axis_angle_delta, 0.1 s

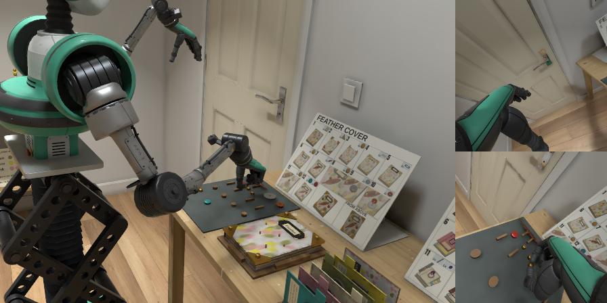R 522 -178 33, -1 1 -100, 96 27 -1, 1, tips 18 35 106, 19 57 108, 6 44 68, -9 40 60, -20 39 55. L 537 260 382, 0 0 -100, -100 0 0, 96, tips 15 12 123, 21 -106 124, 4 -106 125, -13 -107 122, -28 -104 102. Base. Camera -260 -1100 651, 56 74 -38, 81 -58 7

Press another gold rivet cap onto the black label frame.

right position: -0.6 -3.3 2.8; rotation: 0.06 0.45 -0.89 1.1; gripper: 0.0; thumb: 0.1 1.0 -0.5; index: 0.1 -1.0 -0.6; middle: 0.0 0.0 -0.2; ring: -0.1 0.0 -0.2; little: 0.0 0.0 -0.2
left position: 0.0 0.0 0.0
base: 0.0 0.0 0.0
